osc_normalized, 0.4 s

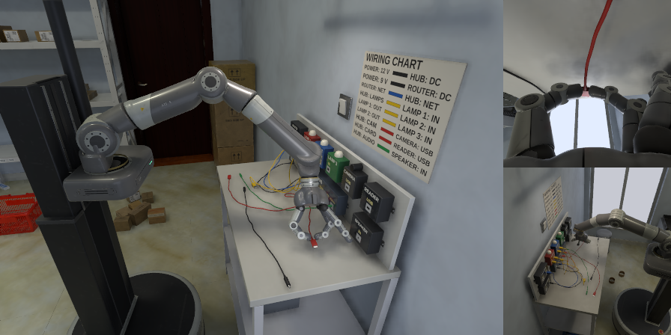R 742 -152 41, 3 -50 -87, 100 -2 5, 9, tips 0 -19 159, 30 114 165, 0 12 160, -30 108 170. Camera 507 -860 671, 4 89 -45, 100 -4 -1

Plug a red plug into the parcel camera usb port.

[-0.001, -0.001, 0.113, 0.000, 0.000, 0.000, 1.00, 0.000, -0.016, 0.009, 0.000, -0.060, 0.036, 0.000, 0.035, 0.026, 0.000, -0.019, 0.011]
